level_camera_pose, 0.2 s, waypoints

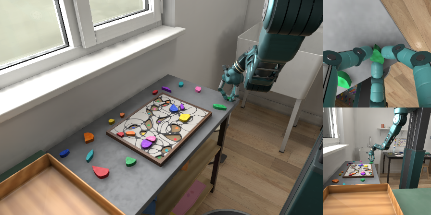R 330 648 989, 0 100 0, 97 0 -26, 16, tips 0 -16 152, 14 8 151, -14 8 151. Base. Camera 1447, 0 58 81, 100 1 0
R583662497500600500597500474016t500500500i500500500m500500500 B500500500

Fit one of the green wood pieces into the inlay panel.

R583662497500600500597500474001t500502499i498499499m502499499
